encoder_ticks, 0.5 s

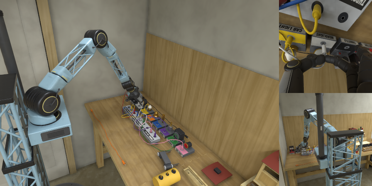R joints -32 54 -11 99 -39 -9 -37, 823 335 85, 52 21 -83, -29 95 6, 0, tips 0 -12 158, 30 94 177, 0 6 162, -30 94 177. Torso joints 664. Base. Camera 112 -981 973, 42 77 -47, 89 -46 5
1681,2666,1922,3172,1602,1949,1627,0,0,-12,158,30,94,177,0,6,162,-30,94,177,664,0,0,2048

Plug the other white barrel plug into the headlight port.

1686,2687,1923,3153,1601,1946,1627,0,0,1,150,30,95,177,0,-15,147,-30,94,177,664,0,0,2048
